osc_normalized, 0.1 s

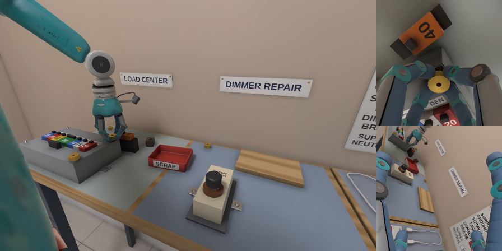R 402 -236 1166, 3 100 -7, 100 -3 5, 126, tips 0 -73 123, 72 0 123, 0 72 123, -72 0 123. L 273 577 927, -1 1 -100, 64 -77 -1, 18, tips 0 15 122, 16 0 122, 0 -16 122, -16 0 122. Base. Head 48 22. Camera 138 69 1152, 62 69 -37, 74 -67 0

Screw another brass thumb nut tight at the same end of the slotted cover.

[0.000, 0.000, 0.000, 0.000, 0.000, 0.000, -1.00, 0.000, 0.000, 0.000, 0.000, 0.000, 0.000, 0.000, 0.000, 0.000, 0.000, 0.000, 0.000, 0.000, 0.000, 0.000, -0.003, -0.002, -0.336, 0.95, 0.000, 0.000, 0.000, -0.006, 0.000, 0.000, 0.000, 0.000, 0.000, 0.000, 0.000, 0.000, 0.000, 0.000, 0.000, 0.000, 0.000]
